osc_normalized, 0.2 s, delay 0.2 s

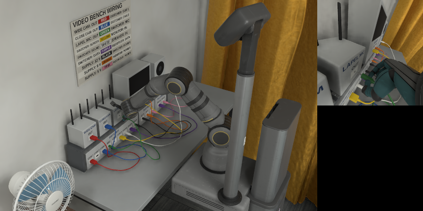R 570 -56 154, 50 0 -87, 0 -100 0, 2, tips 15 28 90, 15 47 91, 5 38 53. Base. Camera -391 1170 1174, 46 -72 -52, -85 -53 0

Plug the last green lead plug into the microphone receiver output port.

[0.023, 0.000, 0.002, 0.000, 0.000, 0.000, 1.00, 0.000, 0.000, 0.000, 0.000, 0.000, 0.000, 0.000, 0.000, 0.000, 0.000, 0.000, 0.000]
